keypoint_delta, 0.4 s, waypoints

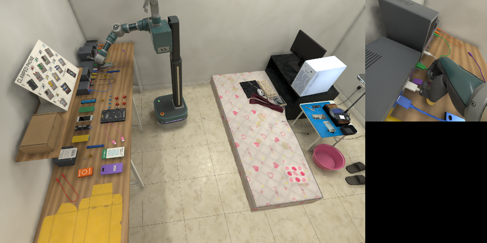R -872 1279 1664, -35 94 -1, -14 -4 99, 9, tips 18 30 106, 18 64 108, 7 44 74, -10 40 66, -22 39 59. Base. Camera 1305, -1 80 60, 100 1 0

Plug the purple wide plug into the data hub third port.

R518476501500500509501499501t499501501i500499499m500500500r500500500l500500500
